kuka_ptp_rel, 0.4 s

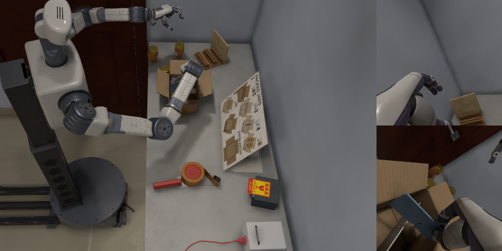R joints 58 8 -49 69 66 -70 -57, 642 47 164, 29 3 -95, -5 100 2, 0, tips 16 38 124, 25 52 126, 7 52 125, -10 43 56, -22 42 51. L joints 49 54 -40 115 17 -64 70, 656 280 342, 60 -11 -79, -78 -29 -56, 61, tips 15 -8 125, 23 -84 125, 6 -85 125, -10 -40 66, -22 -39 60. Torso joints 747. Base. Camera 53 -1085 1550, 28 51 -81, 92 -39 7

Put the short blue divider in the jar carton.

R: PTP_REL {A1 -3.52, A2 -0.79, A3 -0.73, A4 -3.77, A5 -0.73, A6 4.42, A7 -4.35}
L: PTP_REL {A1 -0.02, A2 0.03, A3 0.01, A4 0.08, A5 -0.01, A6 -0.03, A7 0.03}
L: GRIP(61.3)
